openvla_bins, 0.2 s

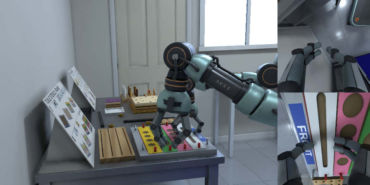R 216 188 1182, 3 98 21, -99 6 -13, 46, tips 0 -32 130, 12 31 131, -12 31 130. L 83 134 726, -9 97 25, 92 17 -34, 12, tips 0 15 145, 12 -14 146, -12 -14 147. Base. Camera 450, -3 -98 -20

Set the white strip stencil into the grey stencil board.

128 128 128 128 128 128 63 128 127 128 128 129 128 128 128 128 128 128 128 128 128 128 24 128 128 128 128 128 128 128 128 128 128 128 128
